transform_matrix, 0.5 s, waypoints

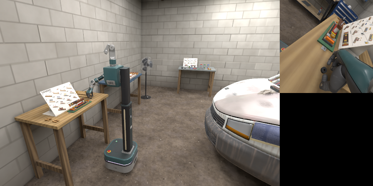R 491 -127 10, -1 1 -100, -1 100 1, 18, tips 17 24 107, 17 70 108, 6 44 74, -10 40 66, -21 39 59. Base. Camera -750 1529 768, 28 -90 -33, -95 -30 0
matrix: -1.000 -0.007 -0.007 0.491 -0.007 1.000 0.007 -0.127 0.007 0.007 -1.000 0.010; gripper: 0.018; thumb: 0.017 0.024 0.107; index: 0.017 0.070 0.108; middle: 0.006 0.044 0.074; ring: -0.010 0.040 0.066; little: -0.021 0.039 0.059
base: 0.000 0.000 0.000

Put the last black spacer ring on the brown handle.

matrix: -1.000 -0.006 -0.006 0.491 -0.006 1.000 0.007 -0.127 0.006 0.007 -1.000 -0.004; thumb: 0.017 0.023 0.106; index: 0.017 0.070 0.107; little: -0.021 0.039 0.058
base: 0.000 0.000 0.001
